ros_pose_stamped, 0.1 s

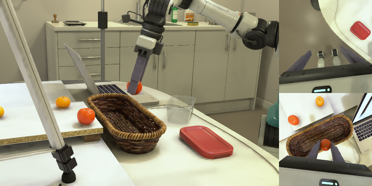R 456 -552 872, 8 -26 -96, -98 -21 -2, 44. L 440 -1 998, 0 0 -100, 0 -100 0, 128. Camera 1368 -150 1135, -89 -37 -27, -39 92 3
right_pose: {position: {x: 0.4555, y: -0.5523, z: 0.8718}, orientation: {x: 0.769, y: -0.625, z: 0.112, w: 0.077}}
right_gripper: {position: 0.0436}
left_pose: {position: {x: 0.4405, y: -0.0012, z: 0.9982}, orientation: {x: 1.000, y: 0.001, z: -0.001, w: 0.000}}
left_gripper: {position: 0.1280}

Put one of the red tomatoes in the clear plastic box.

right_pose: {position: {x: 0.4129, y: -0.5155, z: 0.8680}, orientation: {x: 0.765, y: -0.639, z: 0.070, w: 0.051}}
right_gripper: {position: 0.0408}
left_pose: {position: {x: 0.4406, y: -0.0011, z: 0.9982}, orientation: {x: 1.000, y: 0.001, z: 0.000, w: 0.000}}
